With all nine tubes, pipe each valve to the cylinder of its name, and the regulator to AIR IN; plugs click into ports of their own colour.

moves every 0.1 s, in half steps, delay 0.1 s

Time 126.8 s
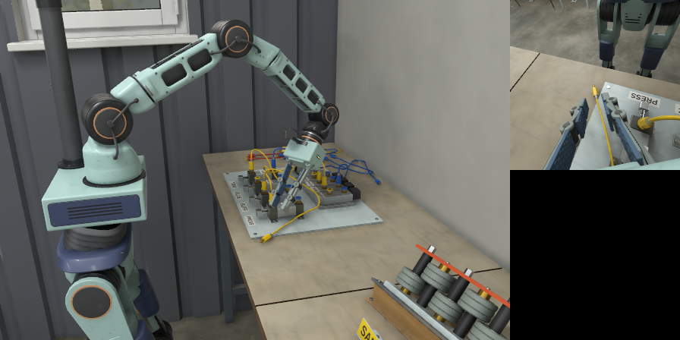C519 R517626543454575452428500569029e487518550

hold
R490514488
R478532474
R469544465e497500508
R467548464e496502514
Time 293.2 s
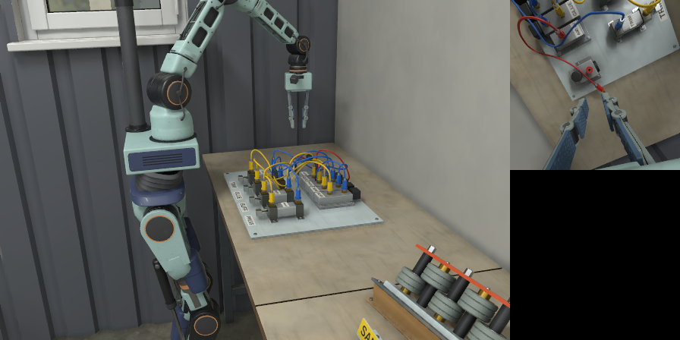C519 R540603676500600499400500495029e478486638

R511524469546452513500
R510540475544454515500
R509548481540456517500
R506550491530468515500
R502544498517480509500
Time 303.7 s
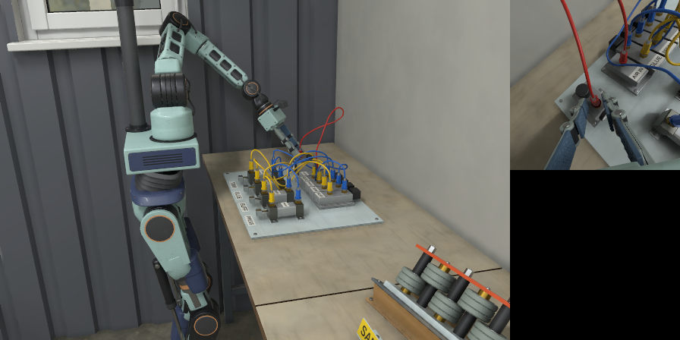C519 R537628664558578477462501407029e430517687

R472460510500500502500
R462440512501500504500
R463420506503500507500
R473402492504500513500
R486388475505502519500
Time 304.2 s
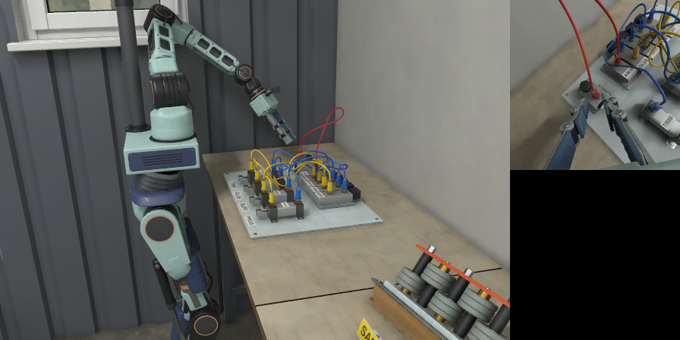C519 R529612666555581479463501407029e418510681

R495380467509502522500
R496378463509500522500
R495378457508500524500
R494382446508502526500e513454443
R493394428508502526500e514482478
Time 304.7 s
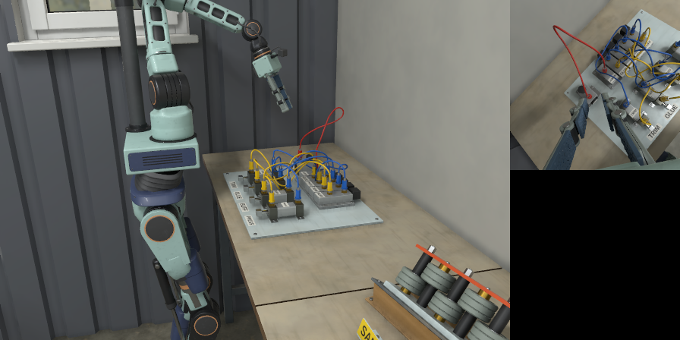C519 R527580656537592486463501407029e418488660

R491408420508500524500e521492493
R490426423507500521500e529494498
R492446436505500517500e532490493
R496472463502502511500
R498492488
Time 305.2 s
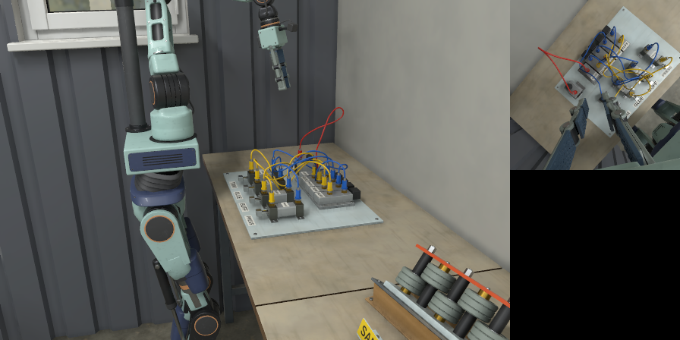C519 R524560638520598493463501407029e423484655

hold
hold
hold
hold
hold
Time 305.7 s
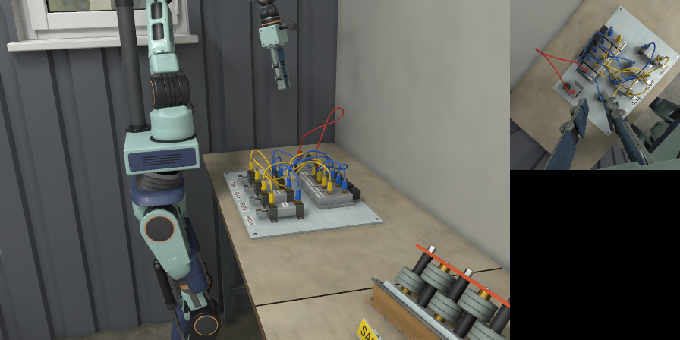C519 R524560637519598493462500408029e424483655

hold
hold
hold
hold
hold
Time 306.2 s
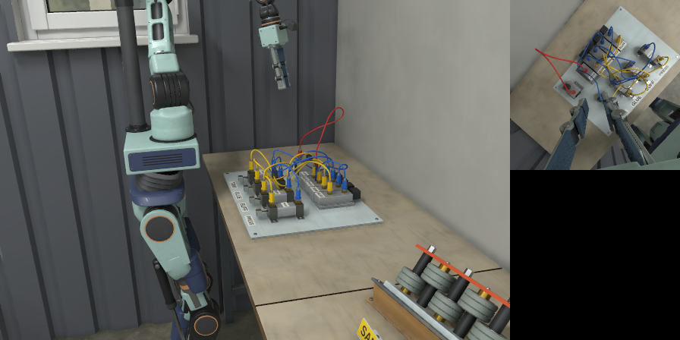C519 R524560637519598493462500408029e424483655

done
